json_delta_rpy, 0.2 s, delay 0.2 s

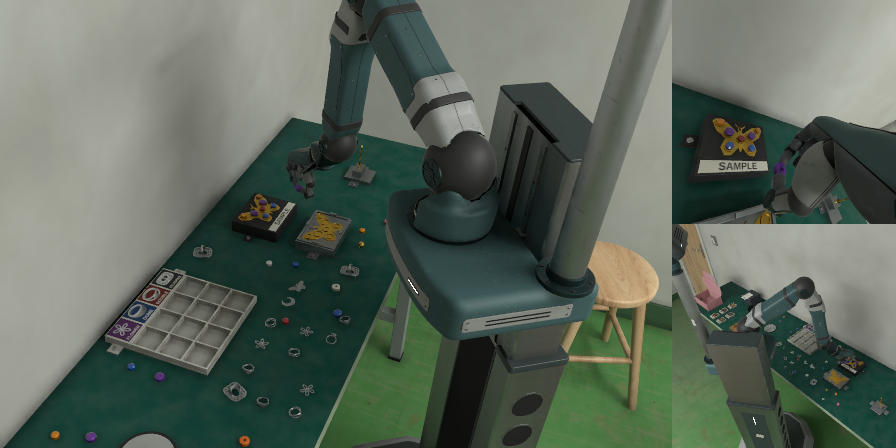R 201 -482 105, 1 -12 -99, 27 -96 11, 10, tips 17 24 106, 19 54 108, 6 43 72. Base. Camera 540 905 1083, -24 -76 -60, -96 26 6

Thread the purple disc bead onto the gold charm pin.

{"arm": {"position": {"x": -36.3, "y": -30.3, "z": 1.5}, "rotation": {"roll": 0.7, "pitch": -0.4, "yaw": -4.5}}}
